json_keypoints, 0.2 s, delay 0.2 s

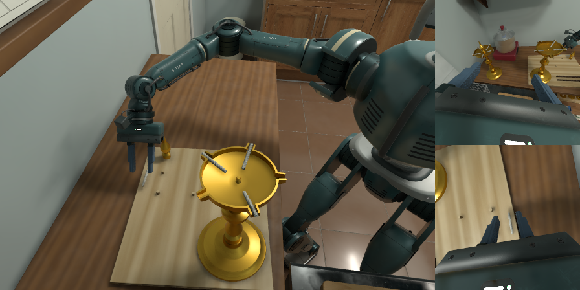R 574 -397 69, 35 40 -85, 74 -67 0, 36. L 385 219 419, 82 -44 -37, -56 -74 -37, 110. Base. Camera 740 126 667, -45 -55 -70, -79 62 1
{"right": {"points": [531.3, -444.9, 170.6, 552.6, -378.6, 68.9, 594.5, -416.2, 68.7]}, "left": {"points": [287.1, 271.3, 463.4, 348.6, 170.4, 395.0, 422.0, 266.6, 442.7]}, "base": [0.0, 0.0, 0.000]}

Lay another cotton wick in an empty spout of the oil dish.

{"right": {"points": [538.6, -436.0, 150.4, 565.6, -374.7, 48.7, 596.2, -402.3, 48.6]}, "left": {"points": [287.1, 271.2, 463.4, 348.6, 170.3, 395.0, 422.0, 266.5, 442.7]}, "base": [-0.2, 0.1, 0.000]}
